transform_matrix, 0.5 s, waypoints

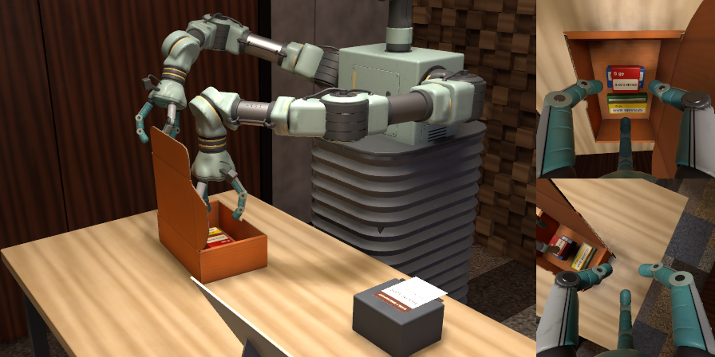R 579 -270 227, 45 21 -87, -6 -96 -26, 44, tips 0 -30 147, 26 15 146, -26 15 147. L 575 -15 115, 0 0 -100, 92 39 0, 73, tips 0 45 147, 39 -22 146, -38 -22 146. Base. Camera 1233 1084 657, -56 -76 -34, -80 59 -1
right matrix: 0.892 -0.058 0.449 0.579 -0.169 -0.963 0.212 -0.270 0.420 -0.265 -0.868 0.227; gripper: 0.044; thumb: 0.000 -0.030 0.147; index: 0.026 0.015 0.146; middle: -0.026 0.015 0.147
left matrix: -0.390 0.921 0.002 0.575 0.921 0.390 0.001 -0.015 0.000 0.003 -1.000 0.115; gripper: 0.073; thumb: 0.000 0.045 0.147; index: 0.039 -0.022 0.146; middle: -0.038 -0.022 0.146
base: 0.000 0.000 0.000

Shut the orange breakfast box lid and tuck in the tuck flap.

right matrix: 0.892 -0.057 0.449 0.579 -0.169 -0.963 0.211 -0.270 0.420 -0.264 -0.868 0.227
left matrix: -0.396 0.916 0.066 0.579 0.914 0.400 -0.062 0.032 -0.083 0.036 -0.996 0.134; gripper: 0.050; thumb: 0.000 0.032 0.147; index: 0.028 -0.016 0.146; middle: -0.028 -0.016 0.146
